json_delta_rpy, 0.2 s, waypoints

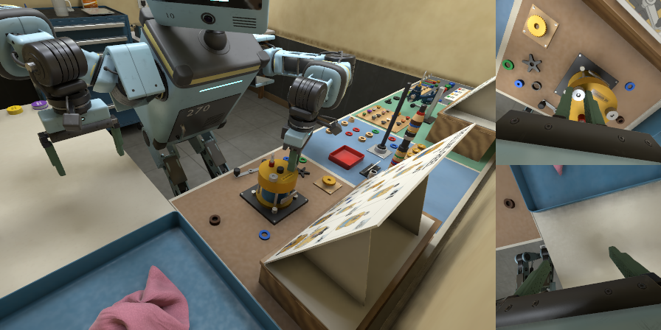R 295 -439 211, 0 0 -100, 0 -100 0, 110. L 513 4 128, 0 0 -100, 37 -93 0, 22. Base. Camera 862 -513 577, -57 55 -61, 66 75 6

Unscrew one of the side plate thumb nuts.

{"right": {"position": {"x": -0.1, "y": 0.1, "z": 0.1}}, "left": {"position": {"x": -0.8, "y": 0.8, "z": 0.0}, "rotation": {"roll": 0.0, "pitch": 0.0, "yaw": 27.5}, "grip": 0.12}, "base": {"forward": 0.0, "left": 0.2, "turn_left": 0.0}}
